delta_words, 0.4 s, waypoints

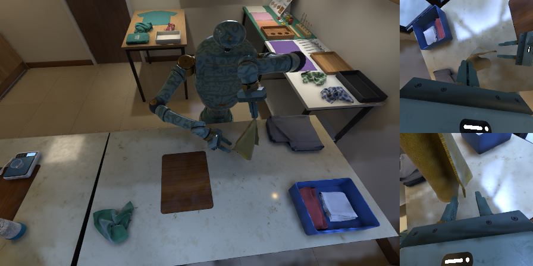R 152 820 537, 80 58 -18, -22 0 -98, 41. L 243 587 556, 27 88 -39, -81 43 41, 2. Base. Camera 981, 0 79 61, 100 1 0

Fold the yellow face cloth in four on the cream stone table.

R right 3 down 3 near 1 tipaway 0 L right 0 tipaway 0 close 1 B500500500
